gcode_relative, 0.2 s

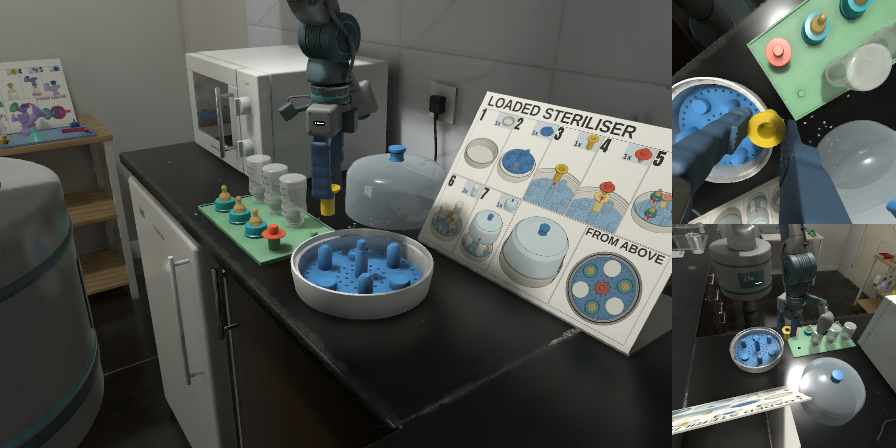R 622 13 125, 1 0 -100, 87 49 1, 40. Camera -9 -641 458, 64 65 -41, 71 -70 -1

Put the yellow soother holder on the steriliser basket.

G91 G1 X-15.6 Y-45.4 Z15.0 A0.0 B0.0 C0.0 S32.9
